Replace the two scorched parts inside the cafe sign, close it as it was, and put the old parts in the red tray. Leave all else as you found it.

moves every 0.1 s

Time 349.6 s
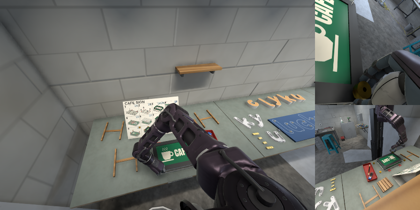C542 R504675305500600500596500472024t512521605i520557606m505557605r492534555l482533549e519579320 E472542

R500499499500455499500t500506500i500499499m500495500
R499499500500474500500t500503499i499495498m500499499e492499498
R499499500500506500500t500507498i499492498m500498499r500500499l500500499
R500499500500538500500t500510497i499491498m500496498r500500497l500500498
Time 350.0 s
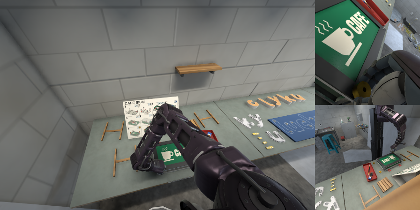C542 R504675305500600499599500513021t513523605i520556606m505556606r492534556l482533550e515578319 E472542

R500500499500556500500t501509497
R499500498500561500500m500495498l501500498
R499499498500561500500t503510497r500500498l501500498
R499499498500560500500t503512497i498492498m500495498r500500498
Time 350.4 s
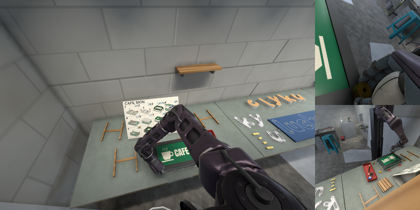C542 R504675305500600500578500438019t512523604i521555606m505555605r492534553l482533548e528582320 E472542

R499499499500559500500r500500498l500500498
R499499499500560500500t502513497r500500498l500500498
R500499498500560500500r500500498
R500499498500560500500
